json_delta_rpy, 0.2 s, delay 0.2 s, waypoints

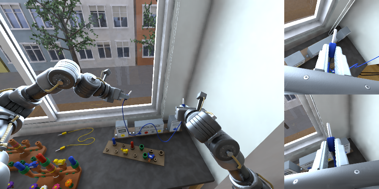R 590 -77 419, 90 12 -43, 14 -99 0, 15. L 588 220 437, 65 -43 -62, -41 -89 19, 14. Base. Camera 136 21 786, 80 19 -57, 24 -97 0

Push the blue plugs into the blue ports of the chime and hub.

{"right": {"position": {"x": -0.4, "y": -0.1, "z": -40.1}, "rotation": {"roll": 0.0, "pitch": 0.1, "yaw": 0.1}, "grip": 0.00}, "left": {"position": {"x": 0.5, "y": 0.5, "z": -39.4}, "rotation": {"roll": 0.0, "pitch": 0.2, "yaw": -0.1}, "grip": 0.00}}
